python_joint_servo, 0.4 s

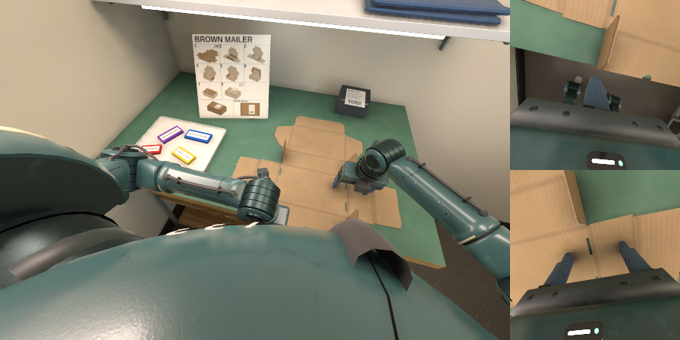R joints 51 22 -67 78 46 -79 42, 529 -106 16, 20 3 -98, 15 -99 0, 84. L joints 39 35 -79 127 33 -96 92, 303 94 41, 22 0 -98, 15 -99 3, 0. Torso joints 448. Base. Head 24 53. Camera 93 30 568, 55 24 -80, 41 -91 0
right.servo_j([0.885, 0.390, -1.176, 1.366, 0.806, -1.371, 0.724])
right.gripper.move(0.084)
left.servo_j([0.680, 0.607, -1.385, 2.213, 0.569, -1.680, 1.613])
left.gripper.move(0.000)
torso.move(0.448)
base.move(0.000, 0.000, 0.000)
head.move(0.421, 0.932)

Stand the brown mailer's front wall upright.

right.servo_j([0.870, 0.372, -1.190, 1.320, 0.789, -1.339, 0.723])
left.servo_j([0.702, 0.594, -1.411, 2.191, 0.585, -1.703, 1.620])
torso.move(0.446)
